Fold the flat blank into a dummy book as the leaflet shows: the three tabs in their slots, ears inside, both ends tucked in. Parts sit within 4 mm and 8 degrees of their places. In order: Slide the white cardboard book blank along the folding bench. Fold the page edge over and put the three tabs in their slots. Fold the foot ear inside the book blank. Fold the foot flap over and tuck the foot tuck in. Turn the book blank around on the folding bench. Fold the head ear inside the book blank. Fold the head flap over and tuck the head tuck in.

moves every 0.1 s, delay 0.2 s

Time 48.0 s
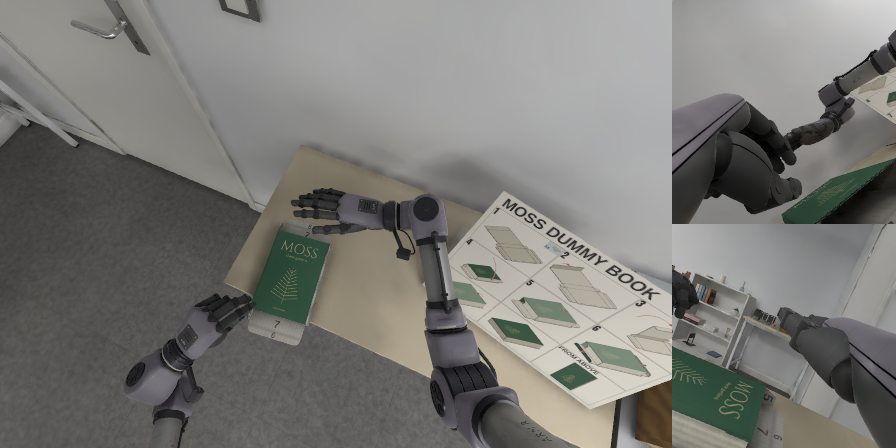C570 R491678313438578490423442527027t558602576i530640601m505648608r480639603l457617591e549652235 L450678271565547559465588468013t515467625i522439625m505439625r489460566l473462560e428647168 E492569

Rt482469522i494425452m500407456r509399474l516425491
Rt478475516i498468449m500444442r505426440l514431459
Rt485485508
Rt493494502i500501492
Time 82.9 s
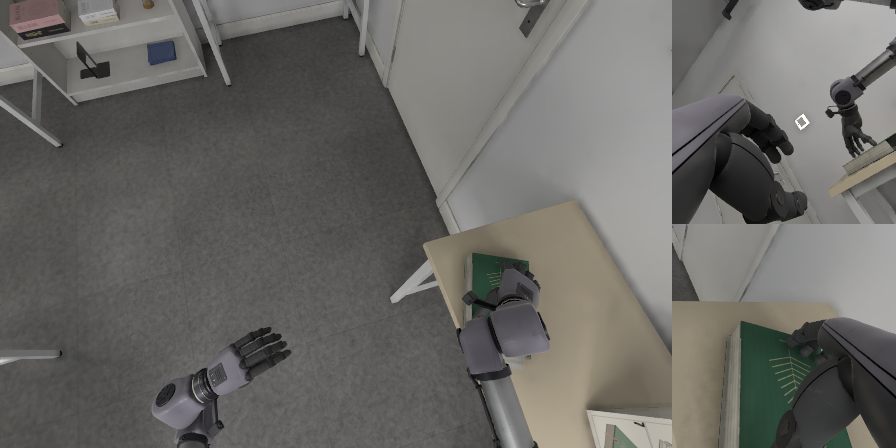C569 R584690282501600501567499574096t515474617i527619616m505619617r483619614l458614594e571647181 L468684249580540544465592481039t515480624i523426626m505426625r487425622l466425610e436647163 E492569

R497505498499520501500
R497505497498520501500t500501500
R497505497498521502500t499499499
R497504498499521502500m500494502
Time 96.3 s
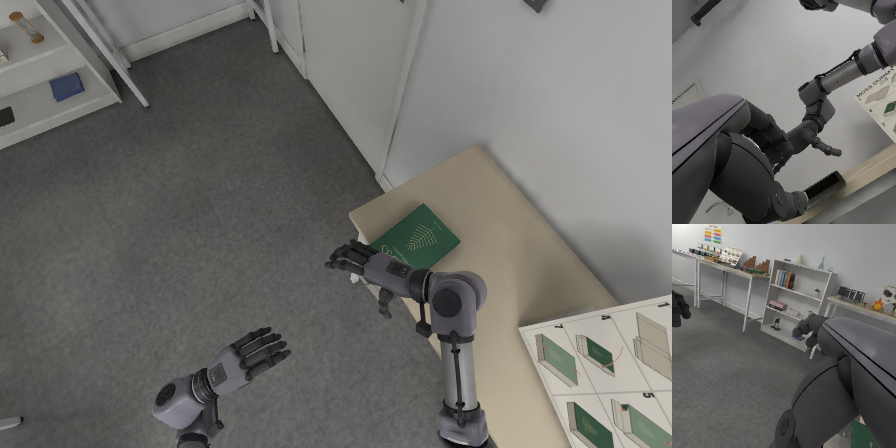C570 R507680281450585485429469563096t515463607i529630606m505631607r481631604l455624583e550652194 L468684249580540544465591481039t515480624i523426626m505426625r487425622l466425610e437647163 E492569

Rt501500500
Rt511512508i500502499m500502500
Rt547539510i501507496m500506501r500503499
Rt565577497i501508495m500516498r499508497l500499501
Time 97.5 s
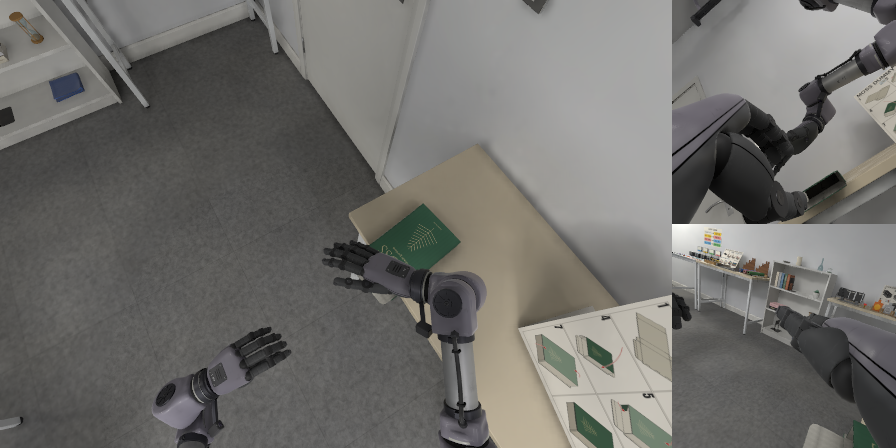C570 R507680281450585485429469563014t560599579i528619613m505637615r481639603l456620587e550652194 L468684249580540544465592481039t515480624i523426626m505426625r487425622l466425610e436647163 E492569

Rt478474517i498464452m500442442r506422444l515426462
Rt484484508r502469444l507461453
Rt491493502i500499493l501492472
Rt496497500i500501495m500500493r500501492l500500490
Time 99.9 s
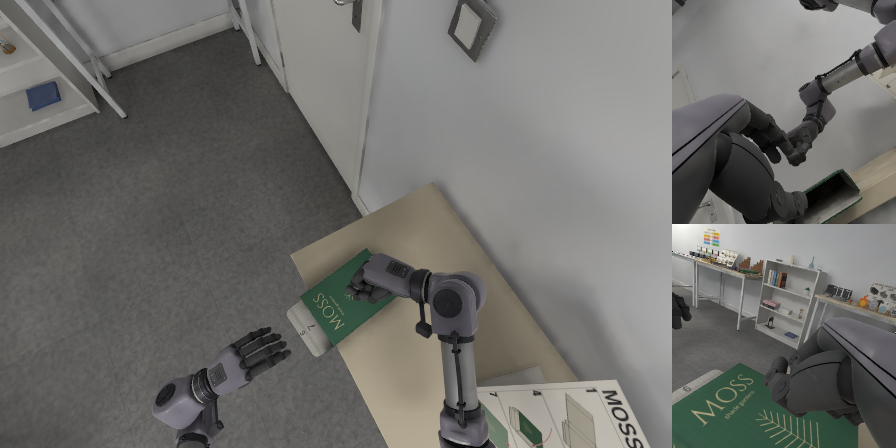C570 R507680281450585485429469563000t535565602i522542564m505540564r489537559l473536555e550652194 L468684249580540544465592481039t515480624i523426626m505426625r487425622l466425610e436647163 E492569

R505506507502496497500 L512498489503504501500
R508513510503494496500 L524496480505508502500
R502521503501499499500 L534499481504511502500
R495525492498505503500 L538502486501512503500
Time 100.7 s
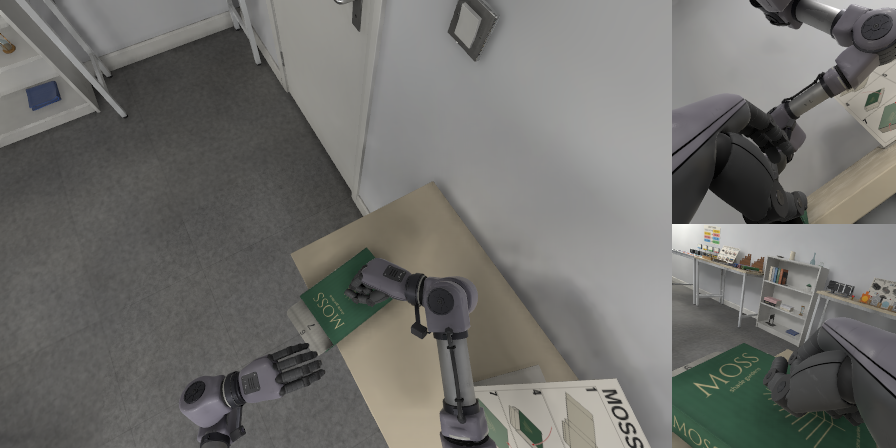C570 R507689280450585485429470563000t535565602i522542564m505540564r489537559l473536555e551652194 L488686242585545526456589488040t515480624i523426626m505426625r487425622l466425610e448648164 E492569

hold
hold
R500508501 L506503504
R500515502 L512507508
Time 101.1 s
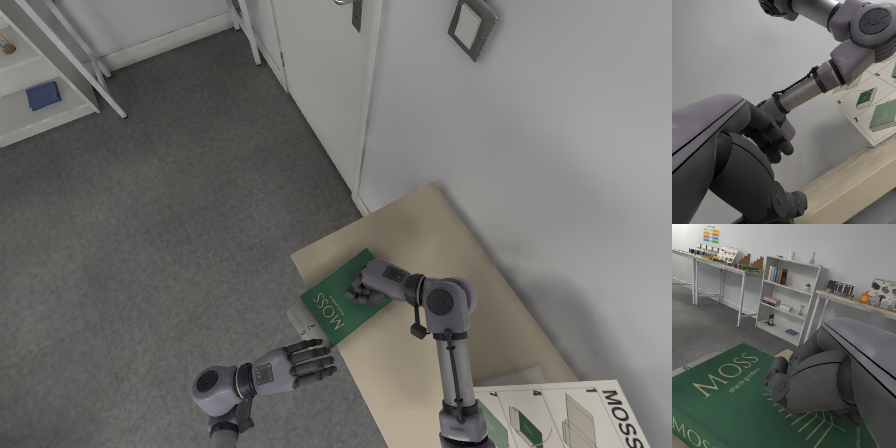C570 R507689280450585485429469563000t535565602i522542564m505540564r489537559l473536555e551652194 L490687242585547523455588488040t515480624i523426626m505426625r487425622l466425610e449648166 E492569

R501515501 L517506513
R501511500 L518502516
R500508500 L510500514
R500508500 L500500511
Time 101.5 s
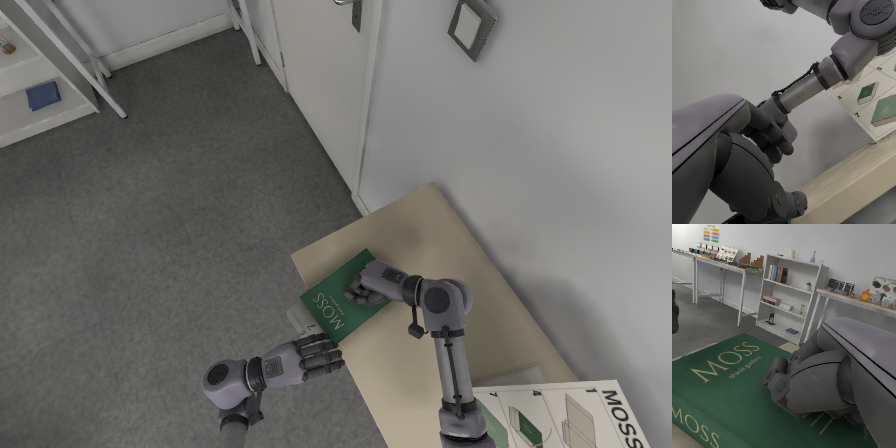C570 R507694281450585485429469563000t535565602i522542564m505540564r489537558l473536555e552652195 L496689247585547523455588488040t515480624i523426626m505426625r487425622l466425610e454650171 E492569

L493500509
Rt499500500 L491500511
L493500514
L498499515
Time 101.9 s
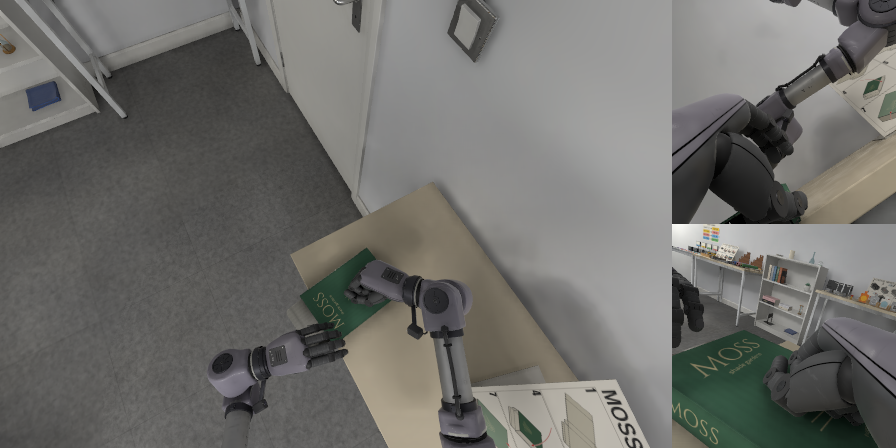C570 R507695281450586487429469563000t535566601i522542564m505540564r489537558l473536554e552652195 L495689252585547523455588488039t516480624i523426626m505426625r487425622l466425610e453651175 E492569

Rl500501500 L503499513
Rt498499501 L506499510
L508500505t498500500
L509500503
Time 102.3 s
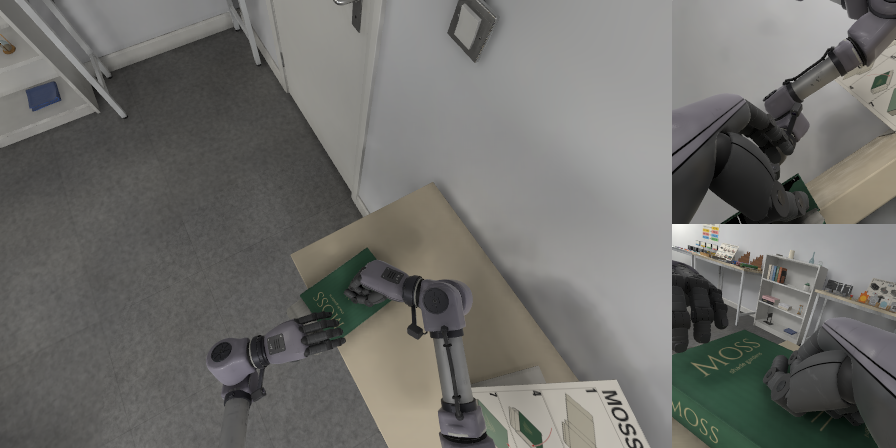C570 R507695281450586487429469563000t535566601i522542564m505540564r489537558l473537554e552652195 L495689257585547523455588488040t516481624i523426626m505426625r487425622l466425610e453652179 E492569

Rr500500501 L509500499
Rt498498501 L508500497
L506500497t500498500
Rt498498502l500499500 Lt502498500
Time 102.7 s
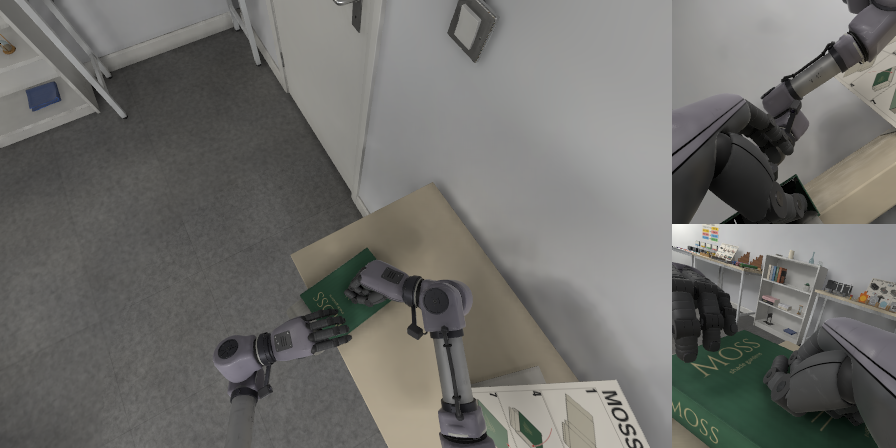C570 R507695281450586487429468563000t535566601i522542564m505540564r489537559l473537554e552652194 L499689257585547523454588488041t513482624i523426626m505426625r487425622l466425610e455652179 E492569

hold
L499500499t503497500
Rt497499502 L492500499t504497500
Rr500501500 L482500499500499500500
Rt497498503 L469500495500493500500t503498499
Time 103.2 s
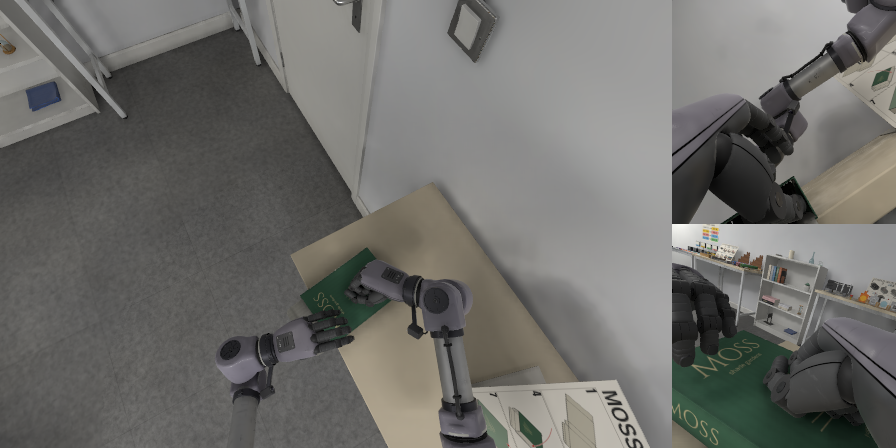C569 R507695281450586486429469563000t535565601i522542564m505540564r489537559l473536554e552652195 L499689257585547523454588488041t513482625i523426626m505426625r487425622l466425610e455652179 E492569

L461501492499486500500t500500499
L457509496499483501500t499501500
L458517506498482503500
L457523513498482504500
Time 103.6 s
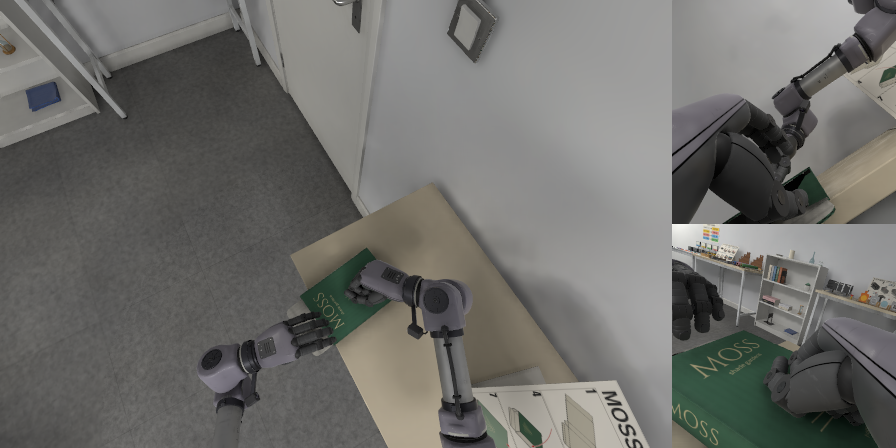C570 R507695281450586486429469563000t534566602i522542564m505540564r489538558l473536554e552652195 L486689256581547533456588482039t516480624i523426626m505426625r487425622l466425610e446651172 E492569

L461522512498483504500
Rr500499501 L475515508499489503500
Rl500501500
hold
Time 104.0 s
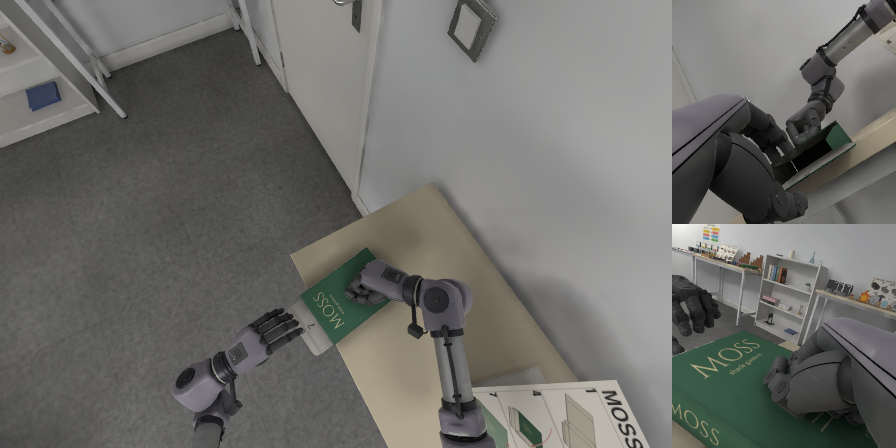C570 R507695281450586486429469563000t534566602i522542564m505540564r489538559l473536554e552652195 L468698261569552550458585469040t515481624i523426626m505426625r487425622l466425610e440650171 E492569

L500500499
Rl500500501 L500500500t500498500i500503500m500502500r500502500
L505500505t500495500i499506500m500505500r500505500l501504500
Rr500500499 L510500510i499506500r501508500l501507500
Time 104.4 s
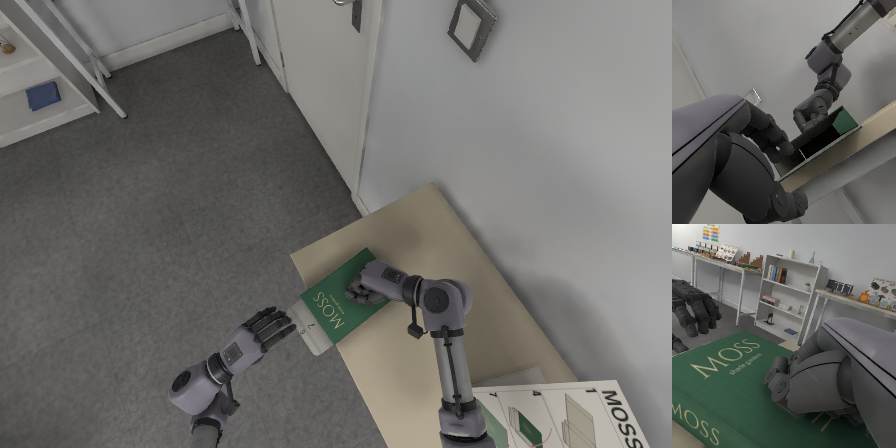C570 R507695281450586486429469563000t534566602i522542564m505540564r489537559l473537554e552652195 L468699261568552551458585469040t515481624i523426626m505426625r487425622l466425610e440650171 E492569

L512500511t500496500i499507500m500505500r500505500l502509500
L511500509t500496500m500505500r500505500l501504500
L507500505t500496500m500505500r500503500l501503500
L503500502t500496500m500503500
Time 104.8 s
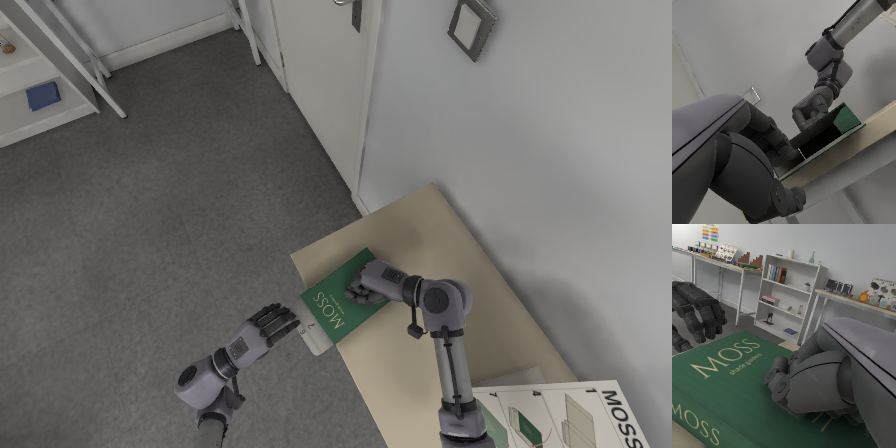C570 R507695281450586486429469563000t534566602i522542564m505540564r489537559l473536554e552652195 L472699265568553551458585468028t515476624i522434626m505432625r487432622l468433610e443651174 E492569

Rt497497503 Li500502499m500501500
Rr500501499 Lt500494498i500504498m500501499
Lt500499500i500499500m500501500
Rl500499500 Lm500500501
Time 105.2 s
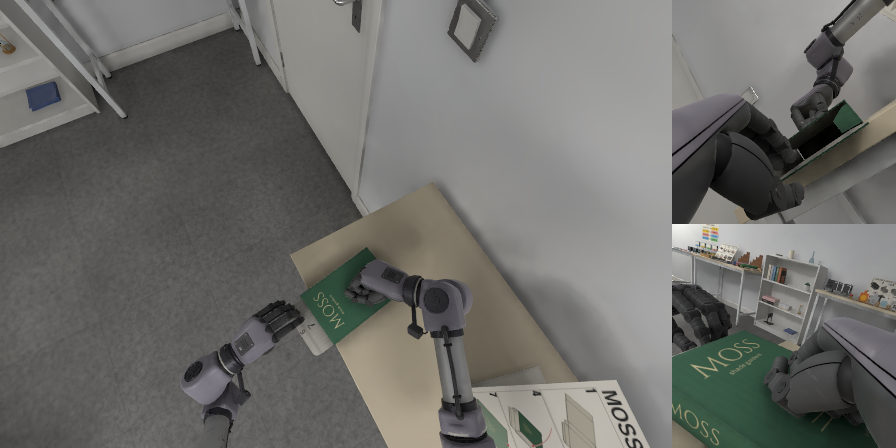C570 R507695281450586486429469563000t534566602i522542564m505540564r489537559l473536554e552652195 L473699266568553551458585468020t515471624i522437625m505435625r488435621l468434610e444651174 E492569

Li500499501m500500501r500501500l501503500
Rr500499500 Lt500497500i500504500m500504500r500505500l501506500
Lt500495500i499505500m500506500l501507500
Li499505500m500506500r500505500l501507499
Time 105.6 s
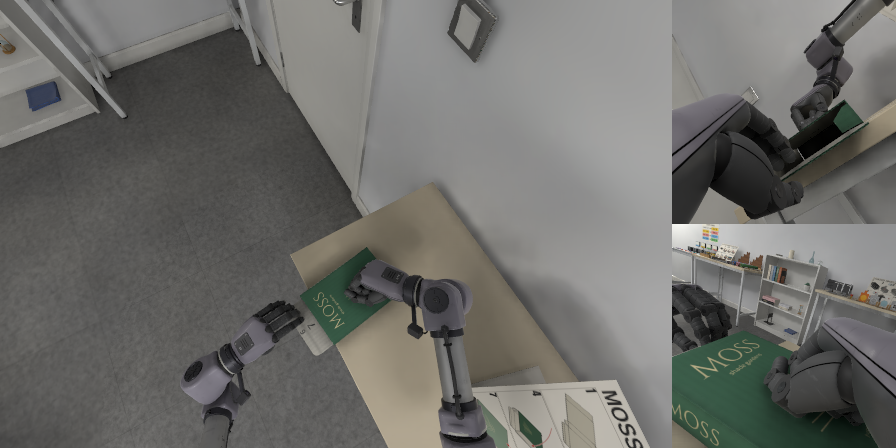C570 R507695281450586486429469563000t534565602i522542564m505540564r489538558l473536554e552652195 L473699266568553551458585468018t515470624i522437625m505437626r488436622l469437610e444651174 E492569

Lt500496500i500505500m500506500r500505500l501507499
Rl500501500 Lt500496500i499506500m500506500r500505500l501506500
Lt500496500i499506500m500506500r500505500l501504500
Lt500496500i499506499m500501499r500505500
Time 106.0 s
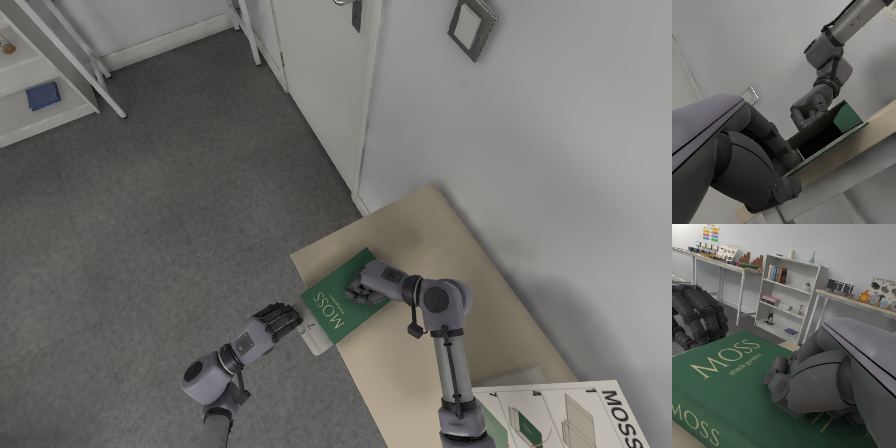C570 R507695281450585486429469563000t534565602i522542564m505540564r489537558l473536554e552652195 L473699266568553551458585468006t515465624i521444626m505444626r488443622l470445609e444651174 E492569

Rl500500501 Lt500495498i500503498m500502498r501507500l501503500
Lt501484494i499507496m500505497
Lt503475488i499512494m500507496
Lt503475488i499513494m500507496r500506497
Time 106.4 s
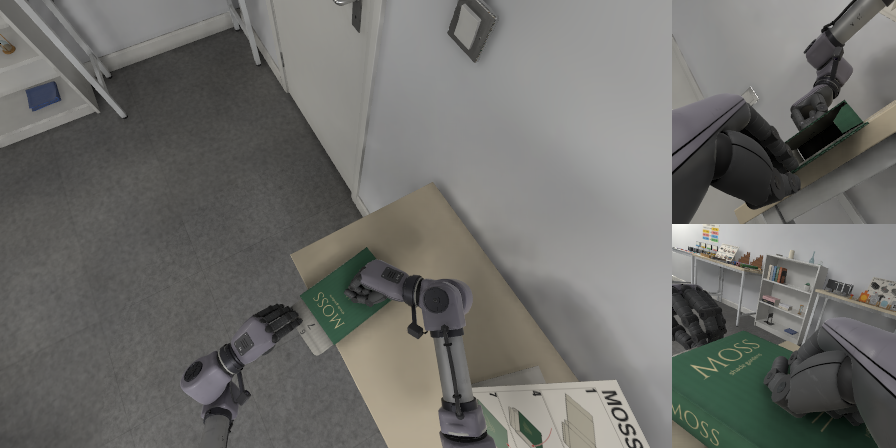C570 R507695281450585486429469563000t534566602i522542564m505540564r489537558l473536554e552652195 L473699266568552551458585469000t515462624i521447625m505446625r489449622l471449610e444651174 E492569

Rt497497503 Lm500508497r501507497l500501500
Lt503478490
L499500500499500500500
Li499512495
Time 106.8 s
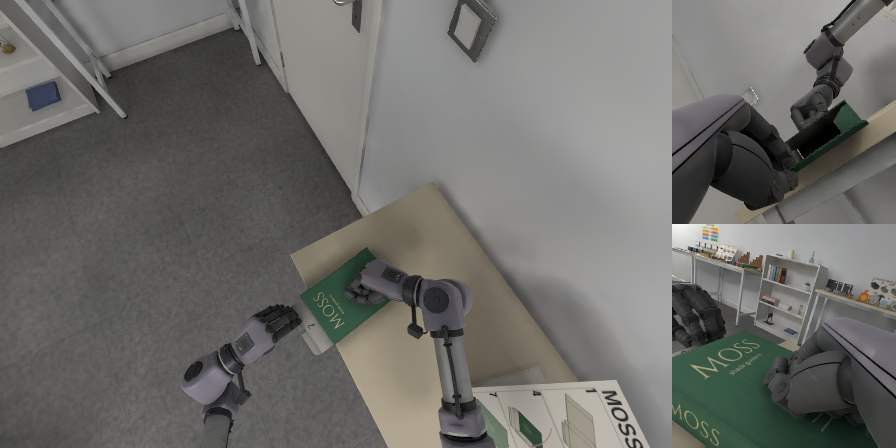C570 R507695281450586486429469563000t534566602i522542564m505540564r489537558l473536554e552652195 L473699266568552551458585469000t515460623i521448624m505447625r489448623l471450610e444651174 E492569

Rt497496503 Lr501507496
L500500499499500501500
L500498500495500507500
Rr500500501 L500496500490500513500
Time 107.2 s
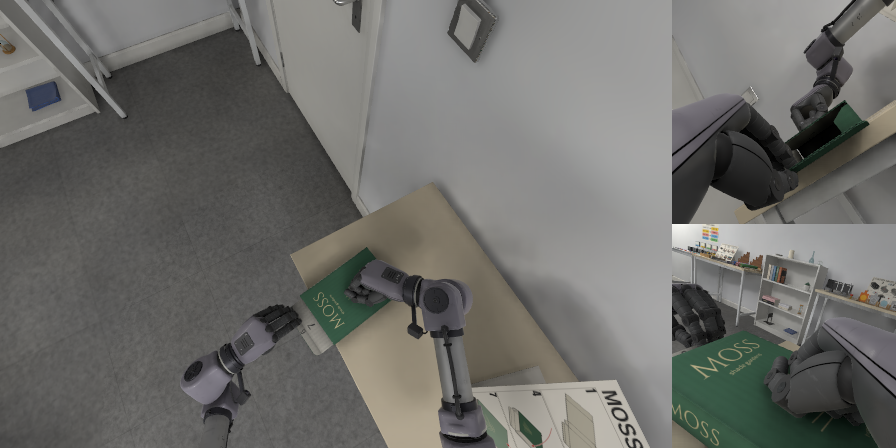C570 R507695281450586486429469563000t534566601i522542564m505540564r489537558l473536554e552652195 L473699266568553551457585468000t515460623i521448624m505448625r489449622l471450609e444651174 E492569

L501495500488500515500
L501496501487499516500
L502497501488500516500
L502497501488500516500
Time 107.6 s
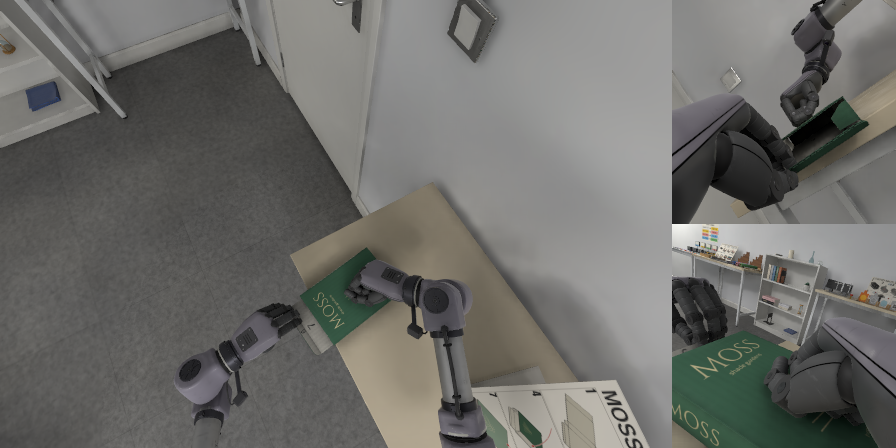C569 R507695281450586486429469563000t534566601i522542564m505540564r489537559l473536554e552652195 L473698266555573541441568457000t515460623i521448624m505448625r489449622l471450609e442649168 E492569

L502497501488500516500
L502498501488499516500
L503498501487499516500
Rr500500499 L503498502487500516500
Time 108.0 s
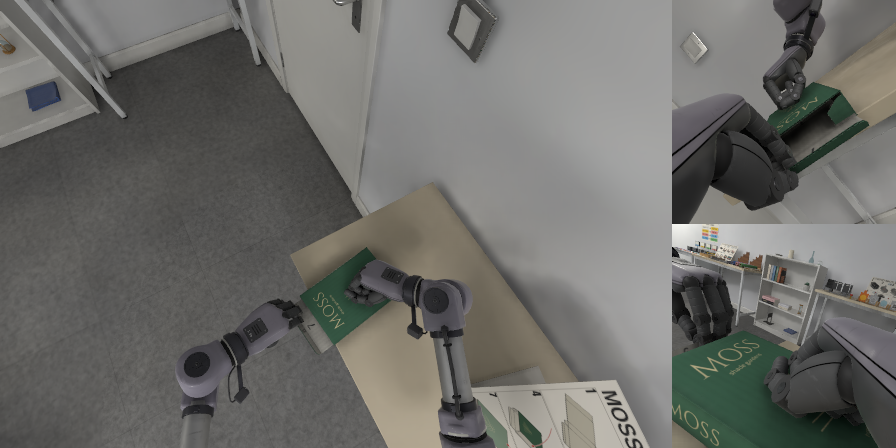C569 R507695281450586486429469563000t534566601i522542564m505540564r489537559l473536555e552652195 L474697267536589527428545447000t515460623i521448624m505448625r489449622l471450609e441649167 E492569

L503499502487500516500
L502500501488500515500t504477490m500505498
L501500500493499509500
Rt497496504 L499501499497499504500
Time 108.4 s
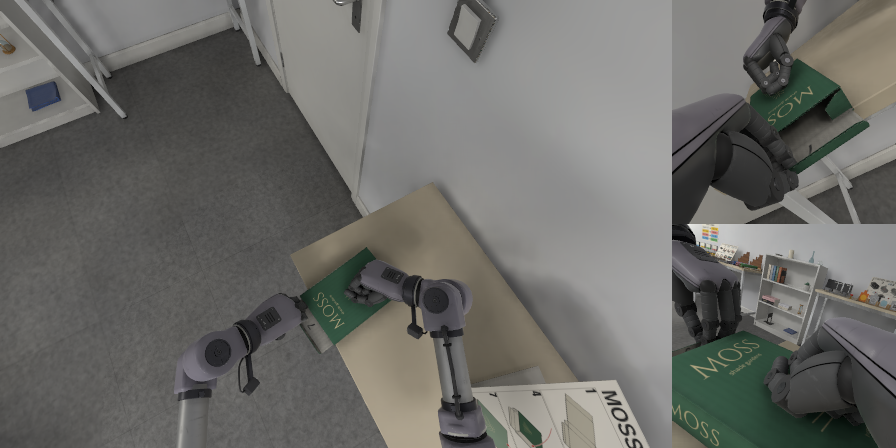C569 R507695281450586486429469563000t534565601i522542564m505540564r489537559l473536554e552652195 L475696267515598511421518441000t515460623i521449624m505448624r489449622l471450609e444651171 E492569

L499502499
Rl500500499
Rl500500499 Lt503482493i499508497m500504499r500506497
Rl500501500 L499501499t501494498i500503499m500501500r500502499
Rl500500501 L499500499499500500500t500501500i500499500m500499500r500499500
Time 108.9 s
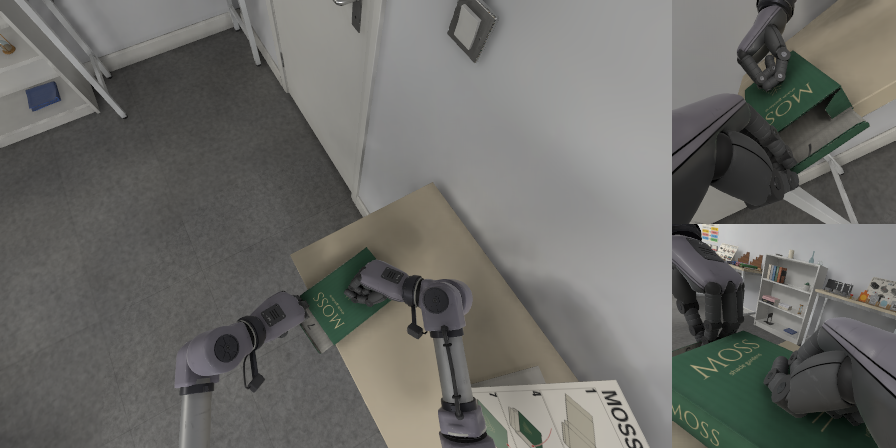C570 R507695281450586486429469563000t534565602i522542564m505540564r489537558l473536554e552652195 L475696267512599510421515441000t515460623i521449624m505448624r489449622l471450609e445651172 E492569

L498499498503500494500l500499500
L497498497508500488500i500499500m500499500r500498500l500498500
Rr500501500 L496497496511500485500t500500499i500499500m500498500
Rt498496504 L495497496511500485500t500502499i500497500m500496500r500497500l499496500
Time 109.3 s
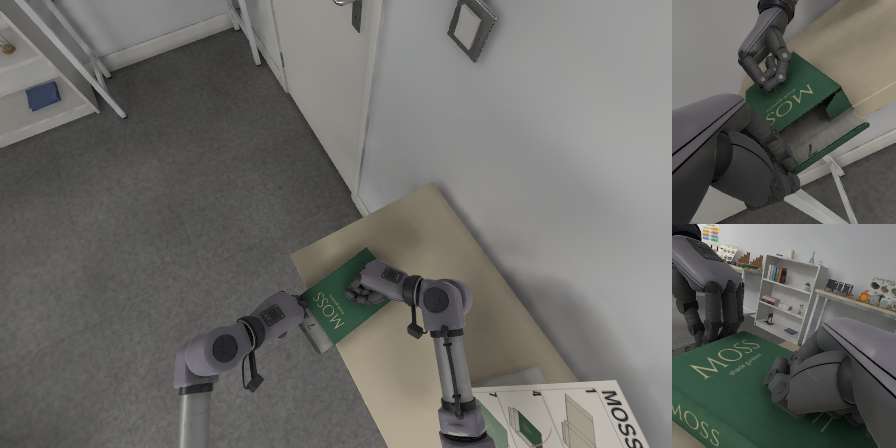C569 R507695281450585486429469563000t534565602i522542564m505540564r489537558l473536554e552652195 L475696267518598513422522442001t515463624i521447625m505447624r489448622l471450609e442650170 E492569

L495497496511500485500t500506500i501492500m500492500r499492500l498492500
Rr500500501 L496498497511499485500t500511500i501488500m500489500r499487500l498488500
Rl500500499 L496498497511499485500t500510501i501489501m500490501r499490500l497487500
Rl500500499 L496498496511500485500t500506501r499492500
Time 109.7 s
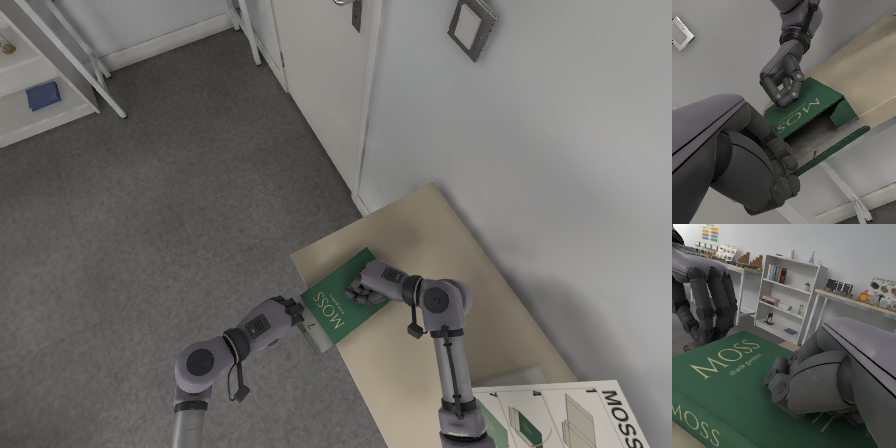C570 R507695281450585486429469563000t534565602i522542564m505540564r489538558l473536555e552652195 L473694266538588528429548448010t515467624i521442625m505441624r488442622l470444609e439648165 E492569

L496498496511500485500t500501501r500497500l499494500
Rr500499500 L496498497511500485500t500499500i500499500m500499500r500498500
Rl500500501 L497499497511500486500m500499500
L498501498510499487500
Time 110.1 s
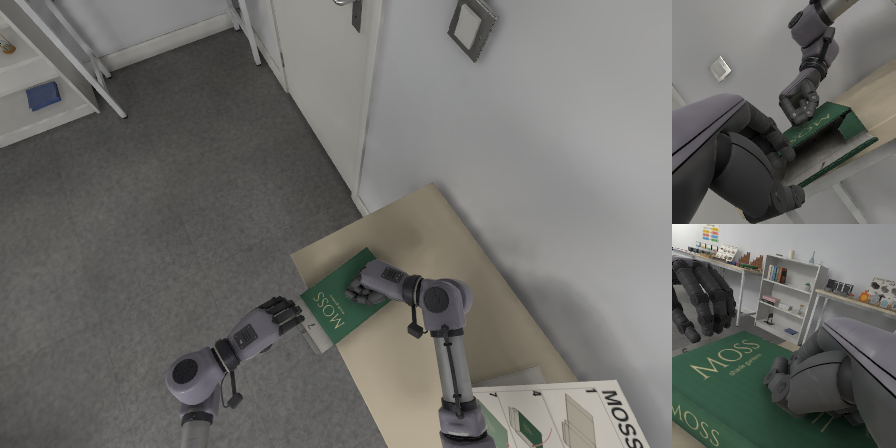C569 R507695281450585486429469563000t534565602i522542564m505540564r489538559l473536554e552652195 L472692265556572541443570457026t515475625i522433626m505433625r487433622l468432609e441648166 E492569

L501502501506499492500
L504501503
L505498503
L504497503
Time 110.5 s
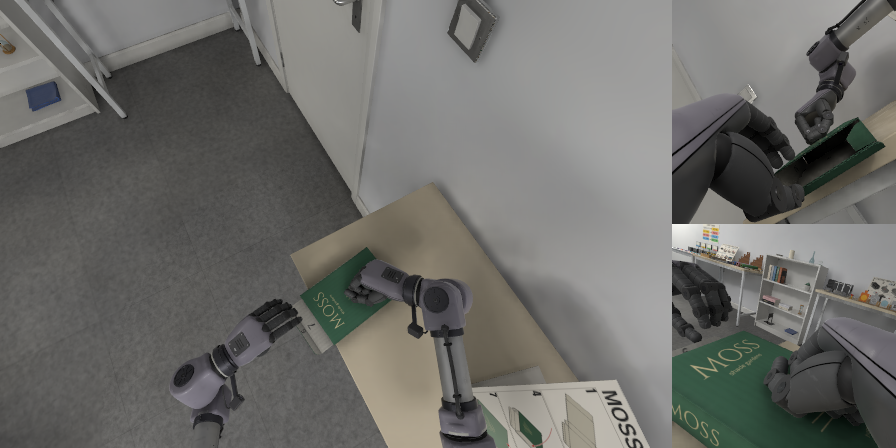C570 R507695281450585486429469563000t534565602i522542564m505540564r489537559l473536554e552652195 L472692266565557550455582466026t515474624i522433625m505433625r487432622l467432609e443650169 E492569

L505497503
L506497504
L507498504
Rt498496503r500500499 L507500505501500499500
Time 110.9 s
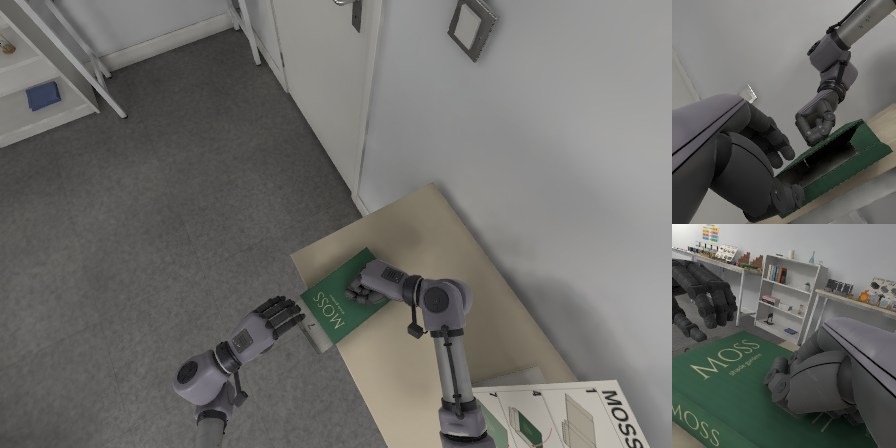C570 R507695281450585486429469563000t534565602i522542564m505540564r489537559l473536554e552652195 L474690267565558549454582465026t515474624i522433625m505433625r487432622l467432609e445650169 E492569

L506502504502501497500
L504503503504500494500t501499500
L504504503506500492500
Rl500499500 L504505502506500492500
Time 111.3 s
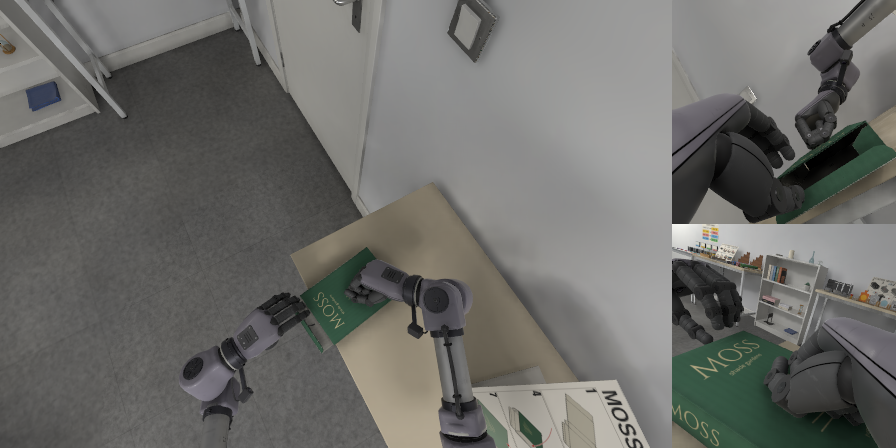C570 R507695281450585486429469563000t534565602i522542564m505540564r489537559l473536554e552652195 L477690269567555550456584467027t515474624i522433625m505433625r487432622l467432609e447651172 E492569

L503505502505500493500
Rr500501500 L501504500504500494500
L499496499504500495500
Rt498497503l500501500 L497488497503500496500
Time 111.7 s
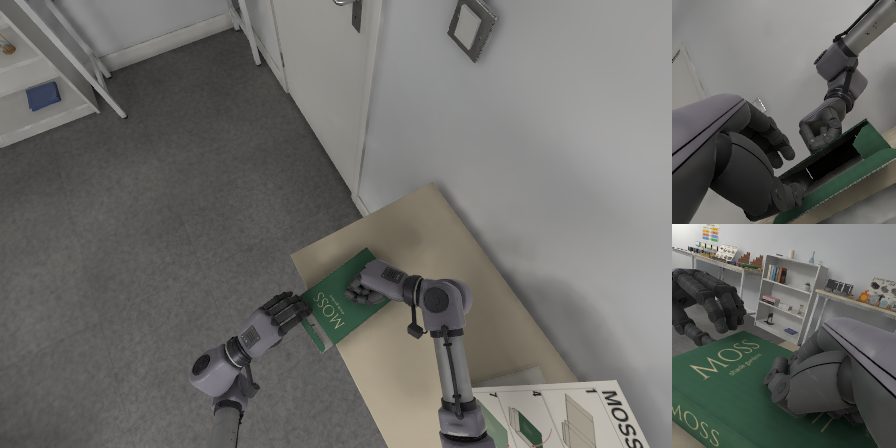C569 R507695281450585486429469563000t534565602i522542564m505540564r489537558l473536555e552652195 L478692270572543554466590474025t515472624i522433625m505433625r487432622l467432609e449652177 E492569

L490489492504500495500t500502501
L484497487505500493500
L483508487504500494500t500501500
Rr500499500 L487517491503500495500
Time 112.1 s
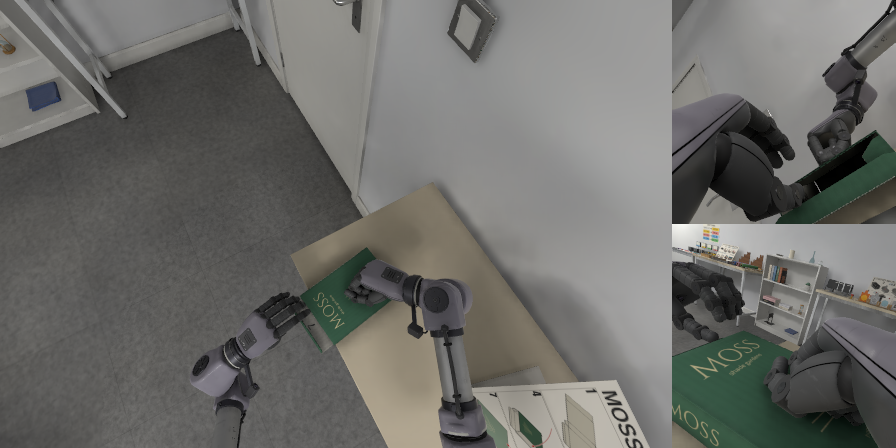C570 R507695281450586486429469563000t534565602i522542564m505540564r489538558l473536554e552652195 L475688268575534557473594480026t515474625i522433625m505433625r487432622l467432609e447652176 E492569

L494523496504500495500
L500524500504500495500
L506517504504500495500
L509509506504500495500
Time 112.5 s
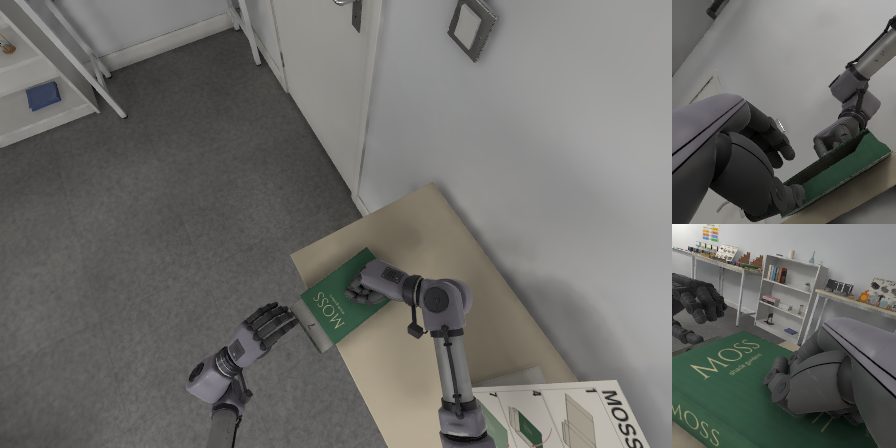C570 R507695281450586486429469563000t534565602i522542564m505540564r489537559l473536554e552652195 L471695265577524559481597486027t515474624i522433625m505433625r487432622l467432609e445654185 E492569

Rt498497503 L507504505502501497500
hold
hold
hold
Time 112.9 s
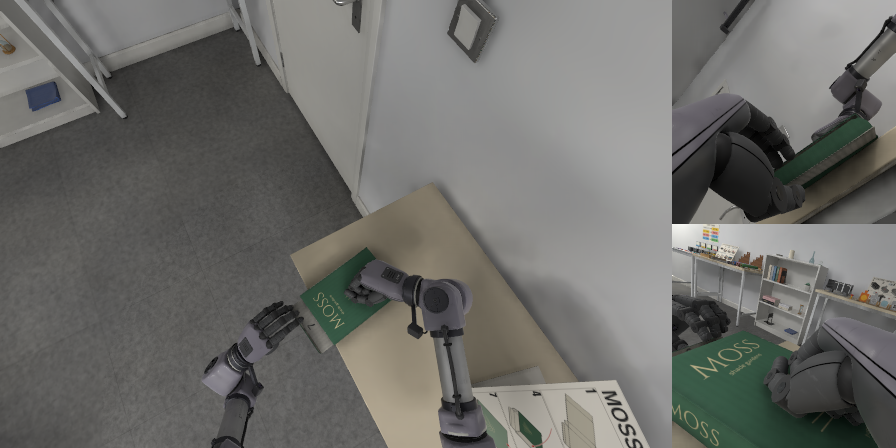C569 R507695281450586486429469563000t534565602i522542564m505540564r489537559l473536554e552652195 L474698267579517559487599490027t515474624i522433625m505433625r487432622l467432609e446655193 E492569

hold
L502497501502500497500
Rt498498503 L503494502504500494500
L504491503
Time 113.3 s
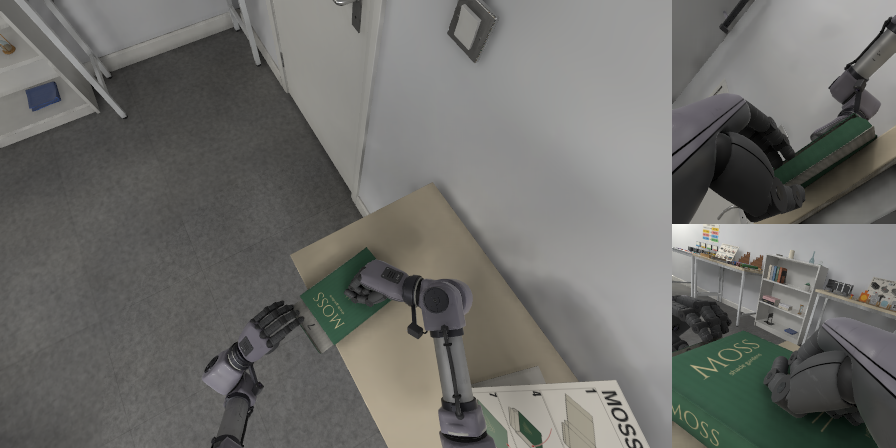C570 R507695281450586486429469563000t534565602i522542564m505540564r489537559l473536554e552652195 L474698267579515559488599491027t515474624i522433625m505433625r487432622l467432609e447655193 E492569

Rt498498502 L505489503
L504489502501500500500
Rl500499500 L503490502t500498500
L502493501t500497500
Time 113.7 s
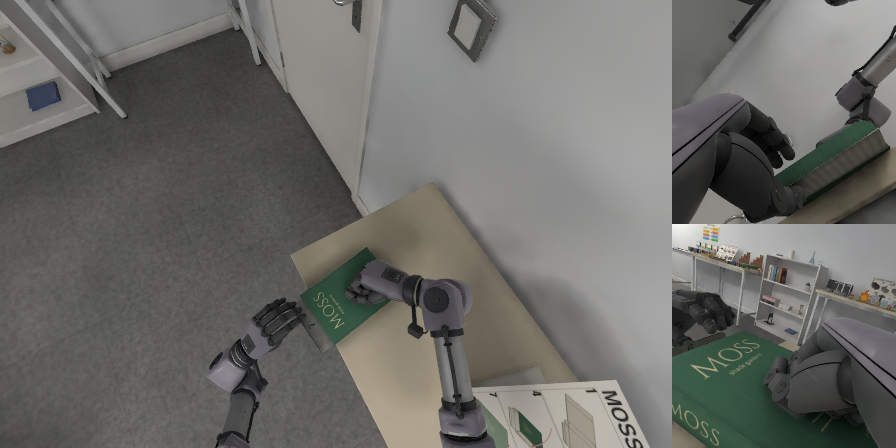C570 R507695281450585486429469563000t534566602i522542564m505540564r489537559l473536554e552652195 L476693268580511560491599494029t515476625i522433625m505433625r487432622l467432609e449655193 E492569

Lt500496500
Lt500495499
Lt500495499
Rr500501501 L500500500t500495499
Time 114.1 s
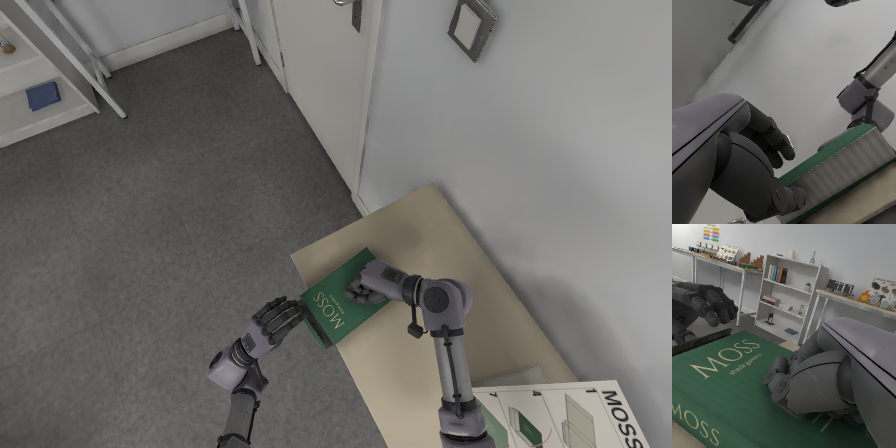C570 R507695281450586486429469563000t534566602i522542564m505540564r489537558l473536554e552653195 L477691268580510560491599494028t515476625i522433625m505433625r487432622l467432609e449654191 E492569

Lt500497500i500503500m500503500r500504500l501503500
Rl500500499 L500500500t500498500i500505500m500505500r500505500l501505500
Li500505500m500505500r500506500l501505500
Rl500501499 Li499505500m500505500r500506500l501505500
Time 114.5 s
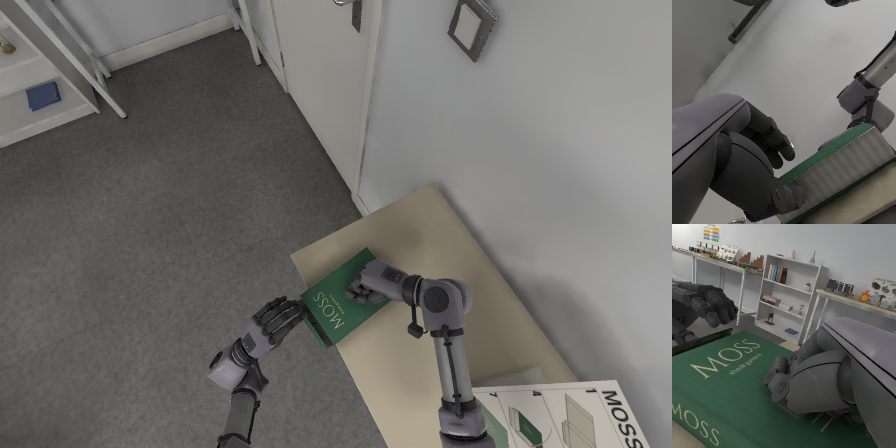C570 R507695281450586486429469563000t534566602i522542564m505540564r489538559l473536554e552653195 L477692269580510560492599494025t515475625i522435625m505435625r488435622l468434609e449654191 E492569

Lt500494499i500501500m500500499r500505500l501505500
Rr500499499 Lt501490498i500502499m500500499
hold
Lt501490498i500503499m500502500r500502500l500502500
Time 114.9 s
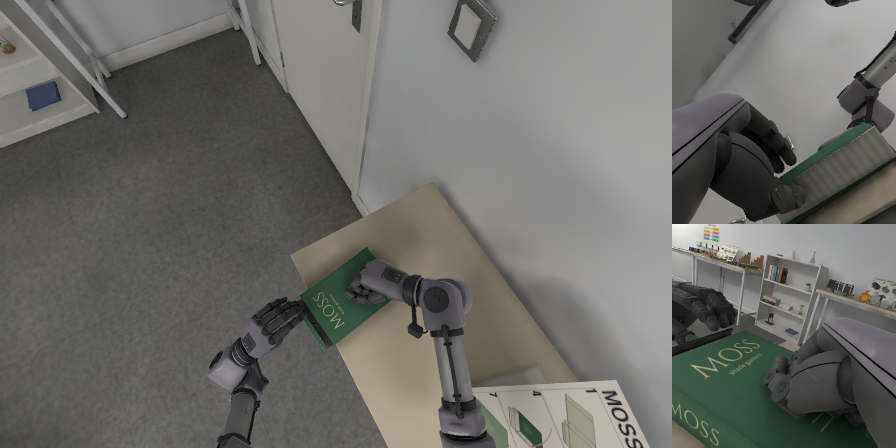C570 R507695281450586486429469563000t534566602i522542564m505540564r489538559l473537554e552652195 L477692269580510560491599494020t515473625i522439625m505438625r488441622l469440609e449654191 E492569

hold
Rl500499501 Lt500495499
Lt500496499i500501500m500501500r500502500l500502500
Li500501500m500501500
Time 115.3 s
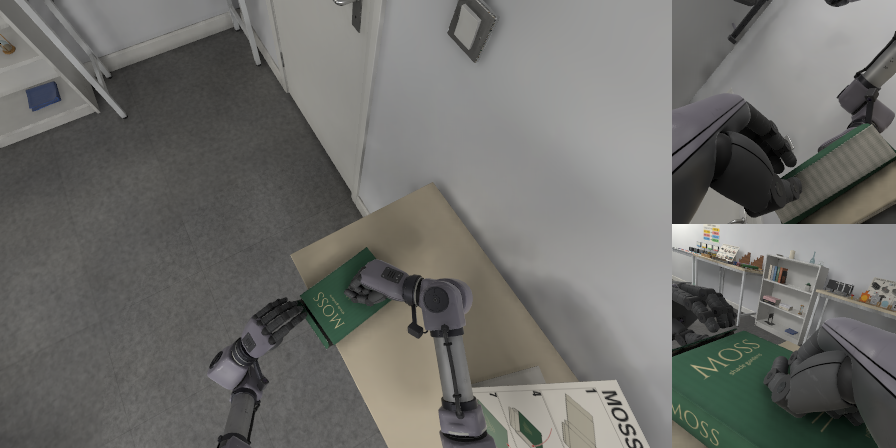C570 R507695281450585486429469563000t534566602i522542564m505540564r489537559l473537554e552653195 L477692269580510560491599494011t516466623i521442624m505440625r488443622l470442609e449654191 E492569

Lt500496499i500501500m500501500
Li500501500m500501500l500501500
Li500501500m500501500r500501500
Ll500501500
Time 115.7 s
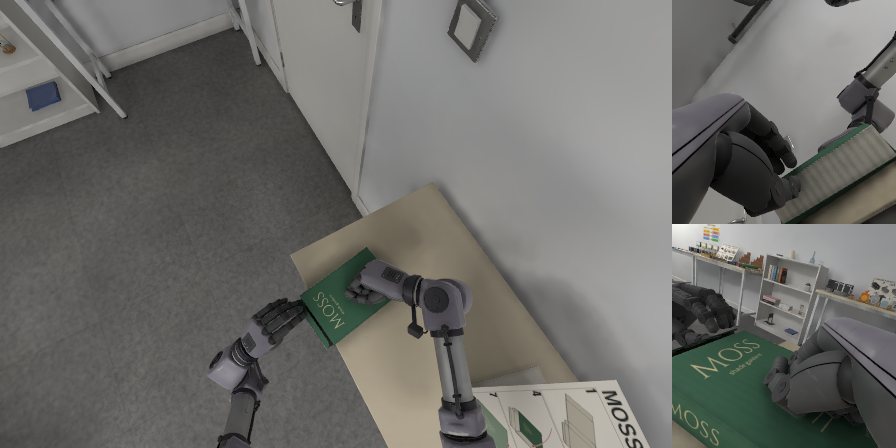C570 R507695281450586486429469563000t534566602i522542564m505540564r489537559l473536554e552652195 L477692269580510560491599494008t515465623i521443624m505441625r489445622l470444609e449654191 E492569

Li500501500m500501500
Lt500497500
Lm500501500r500501500
Rl500501500 Lt500497499i500501500m500501500l500501500
Lt500502501i500497501m500499501r500495500l499495500
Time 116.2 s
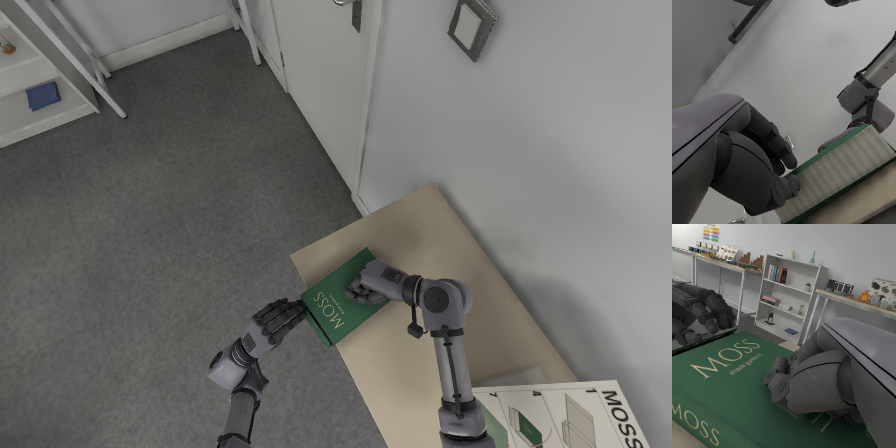C570 R507695281450586486429469563000t534566602i522542564m505540564r489537559l473536554e552652195 L477692269580510560491599494006t515464623i521444624m505442625r489446622l470444609e449654191 E492569

hold
Lt500503502
hold
hold
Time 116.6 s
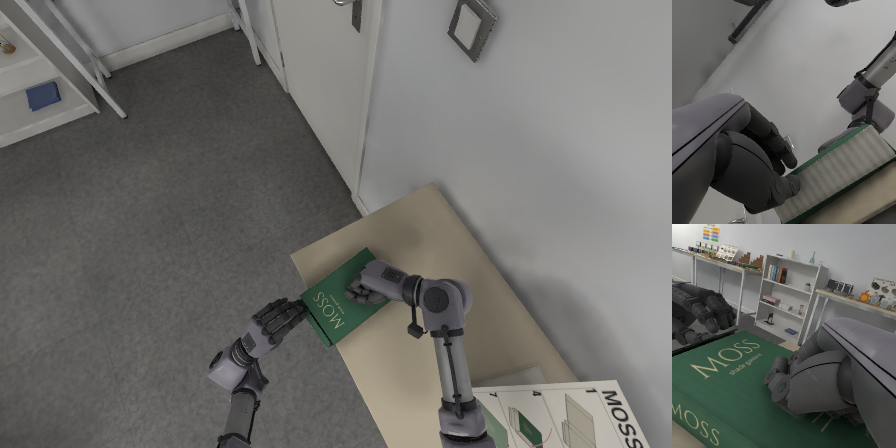C570 R507695281450586486429469563000t534566602i522542564m505540564r489537559l473537554e552652195 L477691269580510560492599494009t515465624i521442625m505441625r488442622l469440609e449654191 E492569

L500504500498500501500
Rr500501500l500499500 L501507500497500503500
L503506501497500504500
L504502503498500504500t500499499
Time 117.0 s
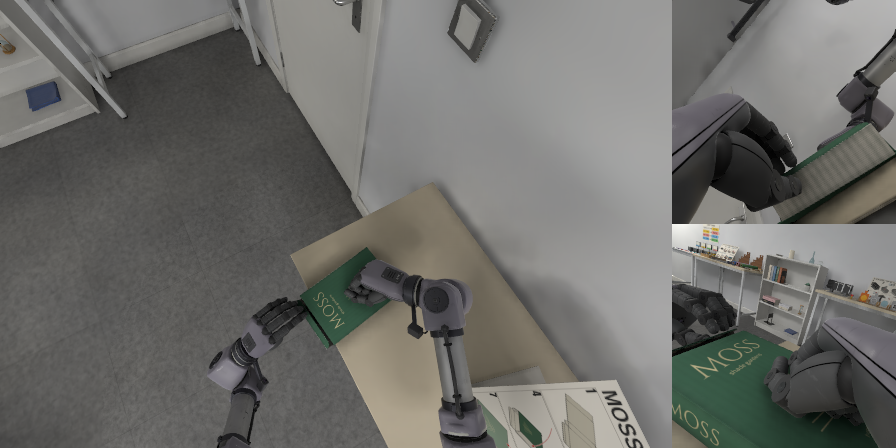C570 R507695281450586486429469563000t534566602i522542564m505540564r489538559l473537554e552652195 L477693269579513559490599492010t515466625i521441625m505441626r488441622l469440609e449654191 E492569

L504501503
L504501503501500499500
Rr500499500 L504501502502500496500
L503501502503500495500m500501499
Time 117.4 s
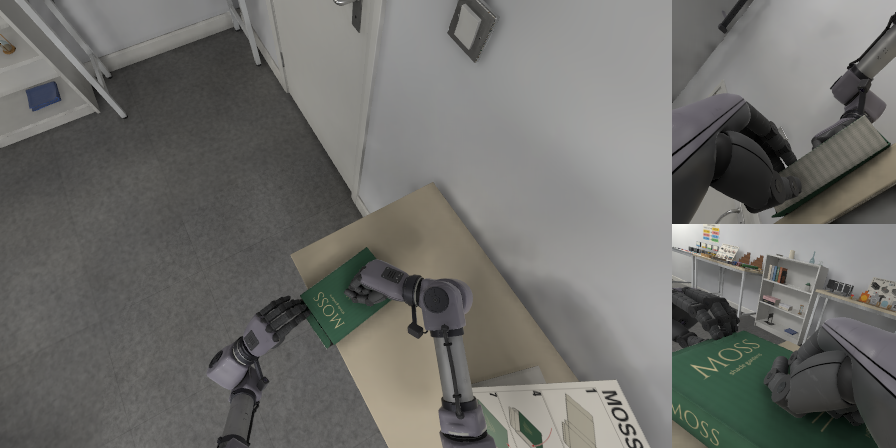C570 R507695282450586486429469563000t534566602i522542564m505540564r489538558l473536554e552652195 L478694270579516559487599491010t515465624i522441625m505440626r488441622l469440609e449654191 E492569

L503500502503500496500
L503500502502500497500
L503499502r500501499
Rl500501500 L503498502501500499500i500502499r500502499l500501500
